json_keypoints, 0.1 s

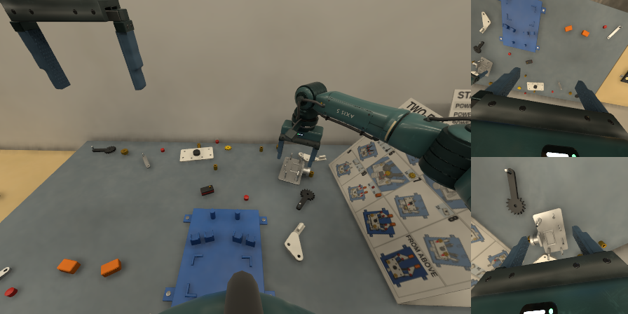R 593 -175 80, -2 0 -100, 38 92 0, 87. L 403 216 389, 0 0 -100, 0 100 0, 110. Base. Head 2 40. Camera 115 3 487, 76 2 -65, 3 -100 0
{"right": {"points": [595.3, -174.8, 200.1, 572.7, -223.9, 80.4, 613.6, -125.3, 79.9]}, "left": {"points": [402.8, 216.5, 509.3, 402.9, 281.5, 389.3, 403.0, 151.5, 389.3]}, "base": [0.0, 0.0, 0.000], "head": [0.030, 0.701]}

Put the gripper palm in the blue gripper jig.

{"right": {"points": [595.2, -174.8, 189.1, 574.5, -224.2, 69.2, 613.6, -124.9, 69.1]}, "left": {"points": [402.5, 216.4, 509.4, 402.6, 281.4, 389.4, 402.7, 151.4, 389.4]}, "base": [0.0, 0.3, 0.000], "head": [0.032, 0.701]}
